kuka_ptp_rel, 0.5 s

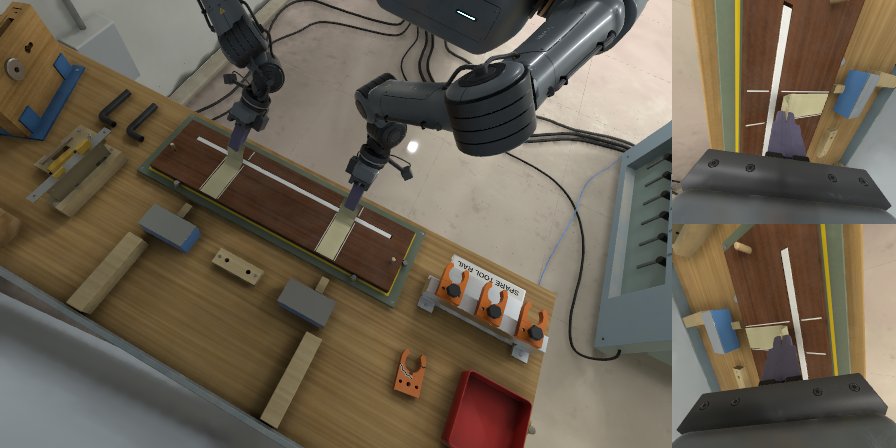R joints 73 64 -118 127 -38 -62 41, 383 -305 71, 52 -17 -83, -85 -6 -52, 0. L joints 91 -9 -134 115 -70 -42 132, 355 35 67, 52 3 -85, 85 7 52, 0. Torso joints 470. Base. Camera 760 138 812, -41 -13 -90, -52 85 11

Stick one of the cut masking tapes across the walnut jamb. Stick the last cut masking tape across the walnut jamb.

R: PTP_REL {A1 -0.80, A2 -0.54, A3 -0.25, A4 -0.83, A5 -0.13, A6 0.28, A7 0.15}
R: GRIP(22.0)
L: PTP_REL {A1 -0.80, A2 -0.59, A3 -0.72, A4 -0.87, A5 1.16, A6 0.39, A7 -0.61}
L: GRIP(20.1)
